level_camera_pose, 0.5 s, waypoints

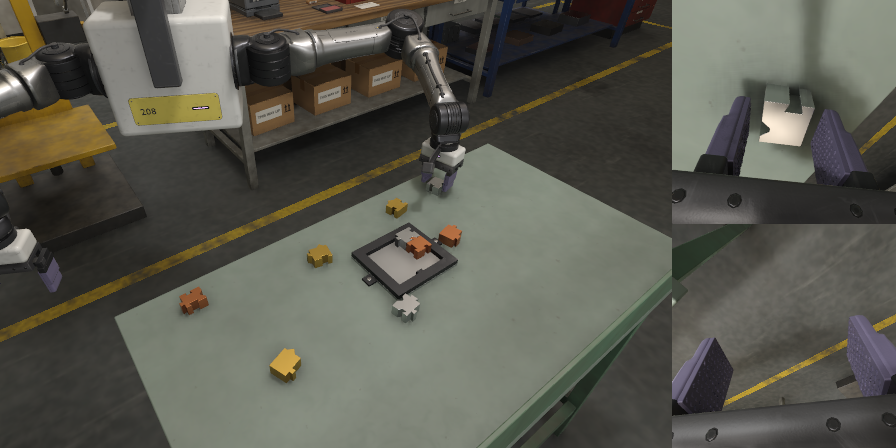R -555 591 529, 0 100 0, -99 0 -16, 94. L 260 658 942, 0 100 1, -75 -1 66, 51. Base. Camera 690, 0 65 76, 100 0 0
R361648382500600500401500484094 L565664485500600501425499566051 B500500500

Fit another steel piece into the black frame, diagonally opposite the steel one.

L565666485500600500425500566003
